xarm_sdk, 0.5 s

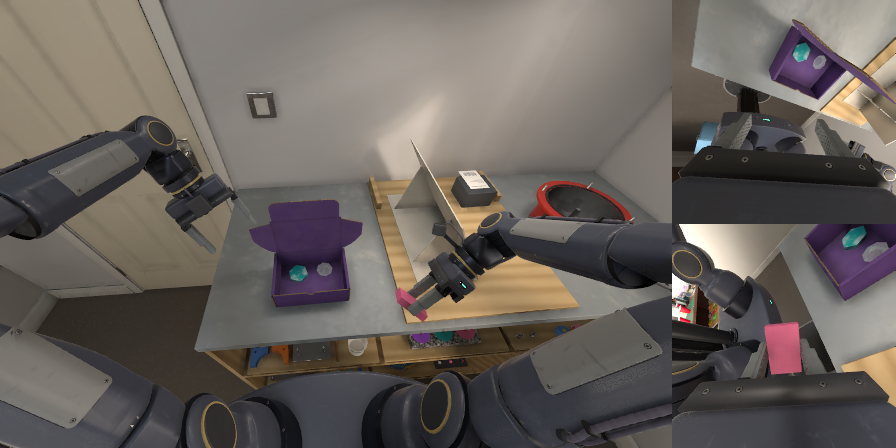R 274 -191 203, -26 71 -65, 81 -21 -55, 44. L 419 196 295, -22 -41 -88, 47 -84 27, 92. Base. Head -4 48. Camera 51 -6 717, 67 -5 -74, -8 -100 0
right.set_servo_cartesian([274.3, -190.6, 202.7, -139.9, -31.6, 51.5])
right.set_gripper_position(337)
left.set_servo_cartesian([419.1, 195.9, 294.8, 162.8, 22.2, 22.6])
left.set_gripper_position(712)
base.move(0.0, 0.0, 0.0)
head.move(-4.4, 47.9)

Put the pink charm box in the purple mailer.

right.set_servo_cartesian([309.5, -68.7, 231.8, -110.0, -23.3, 12.0])
right.set_gripper_position(305)
left.set_servo_cartesian([404.1, 166.2, 270.4, 156.6, 53.8, 39.7])
base.move(0.0, -0.1, 0.0)
